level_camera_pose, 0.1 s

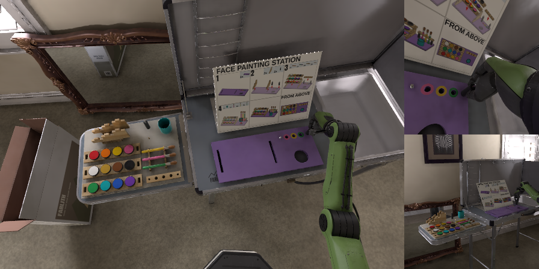R 441 840 397, 0 100 1, 20 0 98, 4, tips 11 34 125, 19 61 124, 6 45 70, -10 42 62. Base. Camera 1691, -2 91 41, 100 2 0
R610710349500600501520500598004t500500500i500500500m500500500r500500500 B500500500

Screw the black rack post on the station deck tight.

R610710349500600501520500598000t508516494i499485494m500500499
